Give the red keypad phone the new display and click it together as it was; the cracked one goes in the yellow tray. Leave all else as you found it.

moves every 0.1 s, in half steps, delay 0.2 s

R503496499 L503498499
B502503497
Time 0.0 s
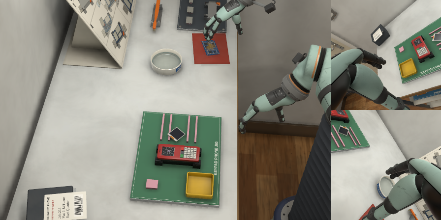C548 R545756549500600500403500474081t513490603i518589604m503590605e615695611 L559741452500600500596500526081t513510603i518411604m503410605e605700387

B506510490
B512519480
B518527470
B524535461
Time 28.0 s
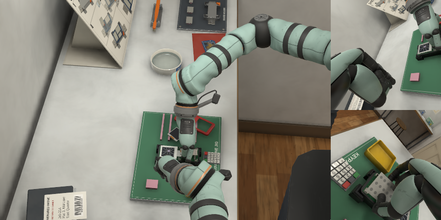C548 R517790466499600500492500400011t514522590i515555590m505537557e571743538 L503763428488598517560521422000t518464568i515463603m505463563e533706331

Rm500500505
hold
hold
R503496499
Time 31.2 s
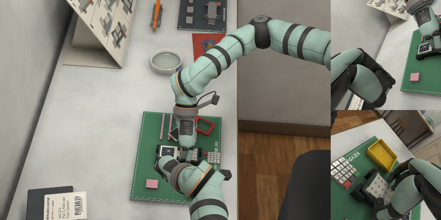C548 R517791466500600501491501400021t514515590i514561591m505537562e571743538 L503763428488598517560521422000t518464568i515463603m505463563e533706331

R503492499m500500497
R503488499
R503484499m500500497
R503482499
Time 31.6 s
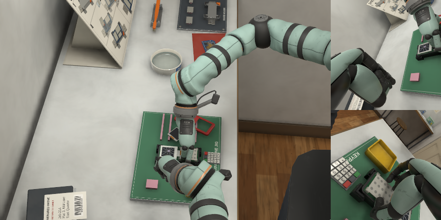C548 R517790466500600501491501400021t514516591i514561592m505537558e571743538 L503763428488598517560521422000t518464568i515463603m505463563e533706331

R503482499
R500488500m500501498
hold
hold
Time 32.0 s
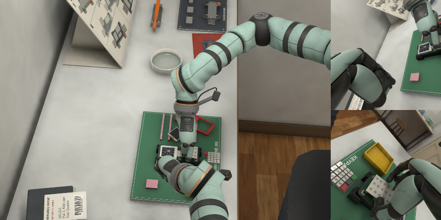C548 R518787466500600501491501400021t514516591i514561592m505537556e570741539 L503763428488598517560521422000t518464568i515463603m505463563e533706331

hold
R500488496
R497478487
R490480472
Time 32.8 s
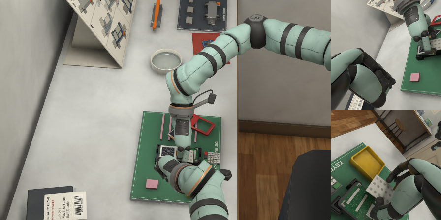C548 R514784459501600500492500400021t514516591i514561592m505538554e566740534 L503763428488598517560521422000t518464568i515463603m505463563e533706331

R480508456
R486520470
R493532483499502502500
R499538493
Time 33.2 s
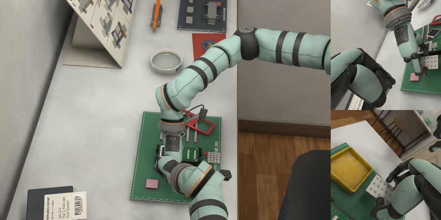C548 R508786448501600500492500400021t514516591i514561592m505538554e559741524 L503763428488598517560521422000t518464568i515463603m505463563e533706331

R502538496
R502530501
R504518502t500502499i500497499
Rt500501500i500499500
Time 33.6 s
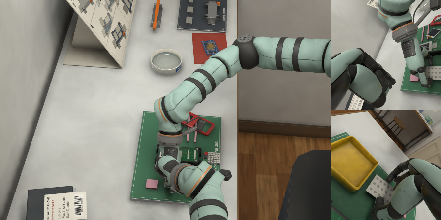C548 R507795446501600500491500400021t514516591i514561592m505538554e558746520 L503763428488598517560521422000t518464568i515463603m505463563e533706331

Rt500499500i500501500
Rt500498500
Rt500497500i500502500
Ri499504500m500499503
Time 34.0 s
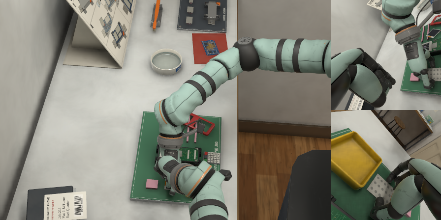C548 R507796446501600500491500400022t514516591i514562592m505538554e559748520 L503763428488598517560521422000t518464568i515463603m505463563e533706331

Rt499498500m500499505
Rm500499506
R503498499m500500505
hold
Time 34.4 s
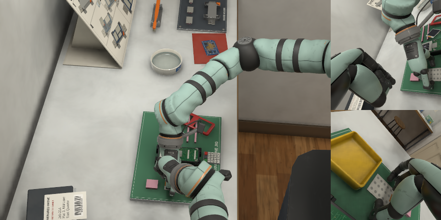C548 R507796446501600500491500400026t513513591i513566592m505537558e559748520 L503763428488598517560521422000t518464568i515463603m505463563e533706331

Rm500500502
hold
hold
R502484501i500501500
R502470501
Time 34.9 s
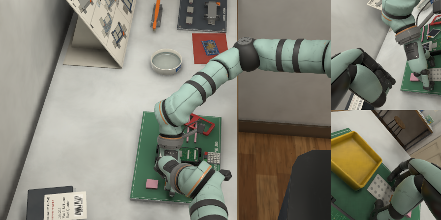C548 R507797446501600500491500400026t513512591i513566592m505537562e559748520 L503763428488598517560521422000t518464568i515463603m505463563e533706331

R503456504
R503450508 L504498502
R501458521 L508502511502500501500
R498468535 L513510523503498504500
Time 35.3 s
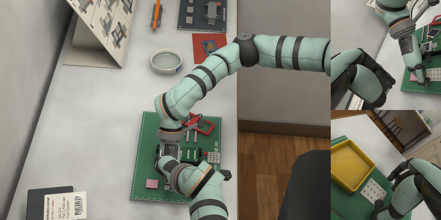C548 R507790446500600500491500400027t513512591i513567592m505537562e558745521 L503763428488598517560521422000t518464568i515463603m505463563e533706331

R496482552e510484525 L522520536506496505500
R495494563500498500500 L529528549511494510500
R496500565 L536534561515490514500
R497502559 L541540568519490516500e470590563
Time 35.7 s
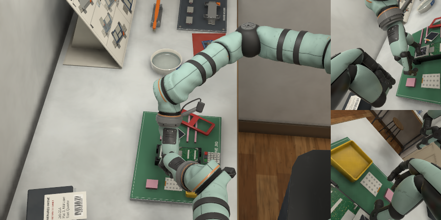C548 R506784455500600500491500400027t513512591i513567592m505537562e560740526 L506767434484597520560526425000t518464568i515463603m505463563e530711334

R499508542 L544542572519490516500e477598571
R499512524 L542540571519488516500e486604576
R500506509 L537534559516490513500
R502500501 L530526547512492511500
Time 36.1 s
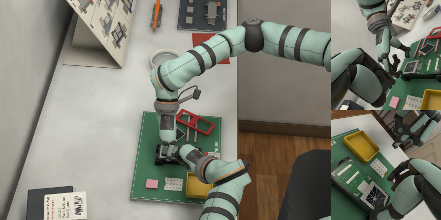C548 R505786467500600500492500400027t513512591i513567592m505537562e564741531 L514776450472591531562542434000t518464568i515463603m505463563e523729347

L521518533507496508500
L516510522504498505500
L508504511
L504500502
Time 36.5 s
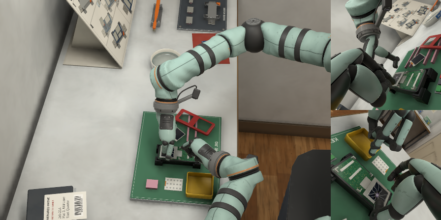C548 R505787467501600500492500400027t513512591i513567592m505537562e564741532 L519782459464586536562551440000t518464568i515463603m505463563e524746359

hold
hold
R503504499500496500500 L496500507
R503510499502494501500 L490502515
R500512500502494501500 L486504518499500502500e495492518
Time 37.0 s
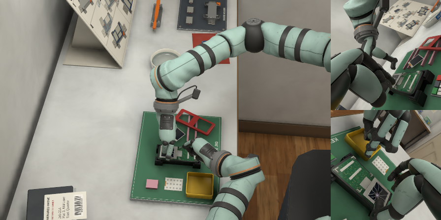C548 R505787467501600500492500400027t513512591i513567592m505537562e564741532 L519782460463586536562552441000t518464568i515463603m505463563e524748361

R500512500 L485506520
R503508499 L491508518500502500500
R503504499 L494512512
R503500499 L497514505
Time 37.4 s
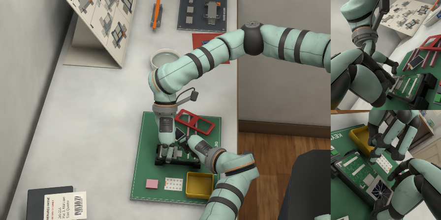C548 R504790467500600500496500400027t513512591i513567592m505537562e564743530 L516784464463586536562552441000t518464568i515463603m505463563e523747364

R503498499 L500516500499500502500
Rt500499500 L500514500
L502512501
L503510499
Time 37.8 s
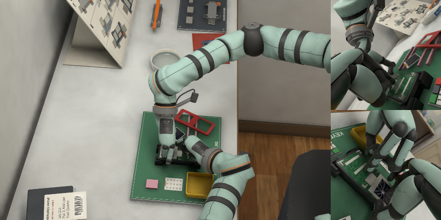C548 R505791467500600500496500400027t513512591i513567592m505537562e564743530 L515788466463586536561552440000t518464568i515463603m505463563e524749366

L501512498
L500516500i499499500
L500518500
Li499499500
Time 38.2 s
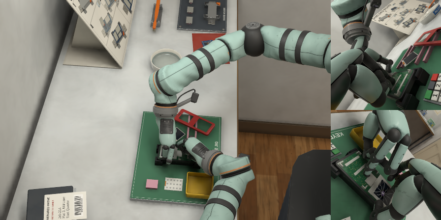C548 R505791467500600501496501400028t513512591i513567592m505537562e564743530 L515789466462585536561552440000t518464568i515462604m505463563e524750366

Li499499500
Li499498501
Rt501505500i501495500
R500498500
Rt500501500i500495500 Li499498501
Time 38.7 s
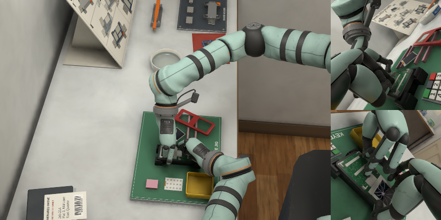C548 R505791467500600501496501400028t513512591i513567592m505537562e564744530 L516789466462585537561553440000t518463568i514460605m505463563e525751366

Ri500497500
Rt500503500i500497499
Rt500504499m500500498 Li500499500
Rt501506499i501497499
Rm500500498
Rm500500498 Li500501500
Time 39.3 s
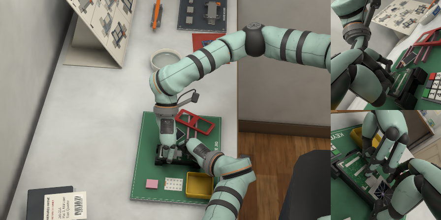C548 R505791467500600501496501400024t513513591i514561591m505537562e564743530 L516789466462585537560553440000t518463568i514458605m505463563e525751366

Ri500496499
Li499498501
Li500501500
R500496500
